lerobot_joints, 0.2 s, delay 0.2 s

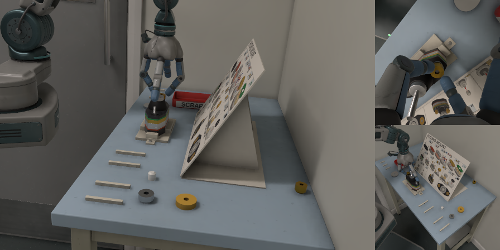R joints -73 93 19 103 0 58 3, 467 29 108, 0 0 -100, 92 -39 0, 21, tips 0 -20 157, 124 0 138, 0 20 158, -124 0 138. Torso joints 593. Base. Camera 187 -1011 430, 31 88 -37, 95 -31 7
{"j1.pos": -73.2, "j2.pos": 93.2, "j3.pos": 19.3, "j4.pos": 102.6, "j5.pos": -0.2, "j6.pos": 58.1, "j7.pos": 3.4, "grip.pos": 13, "thumb_x.pos": 0.0, "thumb_y.pos": -20.0, "thumb_z.pos": 157.4, "index_x.pos": 124.0, "index_y.pos": 0.0, "index_z.pos": 138.1, "middle_x.pos": 0.0, "middle_y.pos": 19.9, "middle_z.pos": 157.6, "ring_x.pos": -123.8, "ring_y.pos": 0.0, "ring_z.pos": 138.4, "t1.pos": 592.8, "forward.pos": 0.0, "left.pos": 0.0, "turn_left.pos": 0.0}

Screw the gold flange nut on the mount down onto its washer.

{"j1.pos": -77.0, "j2.pos": 96.9, "j3.pos": 22.2, "j4.pos": 99.0, "j5.pos": -0.2, "j6.pos": 59.1, "j7.pos": -46.1, "grip.pos": 7, "thumb_x.pos": 0.0, "thumb_y.pos": -15.0, "thumb_z.pos": 157.4, "index_x.pos": 124.4, "index_y.pos": 0.0, "index_z.pos": 137.8, "middle_x.pos": 0.0, "middle_y.pos": 14.9, "middle_z.pos": 157.6, "ring_x.pos": -124.2, "ring_y.pos": 0.0, "ring_z.pos": 138.1, "t1.pos": 594.9, "forward.pos": -0.1, "left.pos": 0.0, "turn_left.pos": 0.0}
